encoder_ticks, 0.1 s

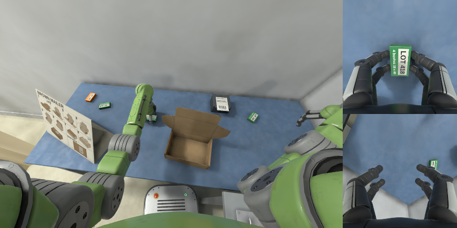R joints 59 23 72 16 57 -144 -39, 355 -652 239, 1 0 -100, 80 60 1, 73, tips 18 -45 147, 18 44 146, -18 45 147, -18 -45 146. L joints -8 15 38 41 38 -116 -144, 583 122 19, -1 0 -100, 98 -19 -1, 42, tips 18 29 147, 18 -28 147, -18 -28 147, -18 29 147. Torso joints 734. Base. Head -2 56. Camera 104 -5 768, 56 -2 -83, -3 -100 0
2721,2307,2869,2233,2702,411,1605,73,18,-45,147,18,44,146,-18,45,147,-18,-45,146,1951,2222,2480,2513,2485,732,410,42,18,29,147,18,-28,147,-18,-28,147,-18,29,147,734,0,0,2048,2027,2686

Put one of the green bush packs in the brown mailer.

2721,2307,2869,2233,2702,411,1605,73,18,-44,147,18,45,146,-18,45,147,-18,-45,146,1951,2222,2480,2513,2484,732,409,24,18,10,141,18,-2,138,-18,-2,138,-18,2,138,734,0,0,2048,2026,2685
